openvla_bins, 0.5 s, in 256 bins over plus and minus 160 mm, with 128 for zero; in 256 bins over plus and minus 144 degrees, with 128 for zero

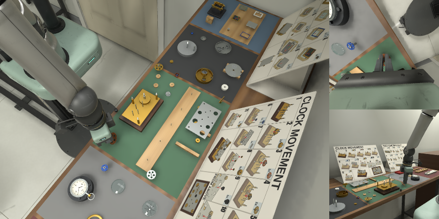R -185 93 745, 7 51 86, -43 -76 49, 5. Base. Camera 1586, 1 -46 -89

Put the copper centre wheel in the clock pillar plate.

129 122 117 128 128 128 0 128 128 128
